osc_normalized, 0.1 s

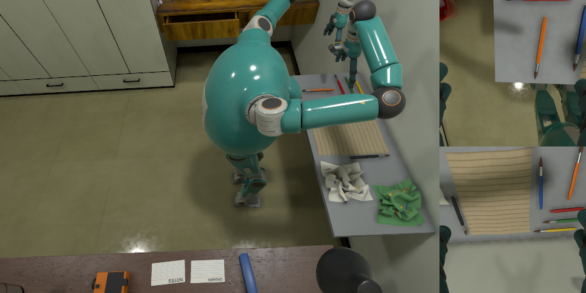R 353 16 1152, 15 0 -99, 0 100 0, 126, tips 0 -75 146, 12 74 147, -12 74 147. L 395 302 1076, 0 -1 -100, 0 -100 1, 126, tips 0 75 145, 12 -74 147, -12 -74 147. Base. Camera -124 -741 1840, -3 53 -85, 100 -2 -5

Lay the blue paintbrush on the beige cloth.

[0.006, -0.018, -0.016, 0.000, 0.007, -0.007, -0.73, 0.000, 0.028, 0.000, 0.000, -0.030, 0.000, 0.000, -0.030, 0.000, 0.004, -0.026, -0.025, 0.000, 0.000, 0.000, -0.73, 0.000, -0.031, 0.000, 0.000, 0.031, 0.000, 0.000, 0.031, 0.000, 0.000, 0.000, 0.000]
